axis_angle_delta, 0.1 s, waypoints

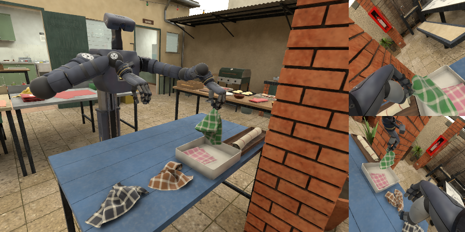R 497 -193 324, 13 4 -99, 95 28 14, 37, tips 15 21 124, 21 73 125, 4 73 125, -13 73 121, -27 76 109. L 744 98 285, 11 -1 -99, -99 9 -11, 0, tips 16 -36 124, 22 -51 126, 5 -49 126, -12 -47 122, -27 -49 110. Base. Camera 1105 -740 529, -57 75 -32, 79 62 4

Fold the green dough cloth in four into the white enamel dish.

right position: 0.0 0.0 0.0; rotation: -0.12 0.11 -0.99 0.5; gripper: 3.7; thumb: 0.0 0.0 0.0; index: 0.0 0.0 0.0; middle: 0.0 0.0 0.0; ring: 0.0 -0.1 0.0; little: 0.0 0.0 0.1
left position: -4.1 -0.4 1.0; rotation: -0.13 0.83 -0.54 1.1; thumb: 0.4 -3.8 -2.1; index: -0.4 2.4 -1.2; middle: 0.0 1.2 -0.7; ring: 0.0 -0.1 0.0; little: 0.0 -0.1 0.0
base: 0.0 0.0 0.0
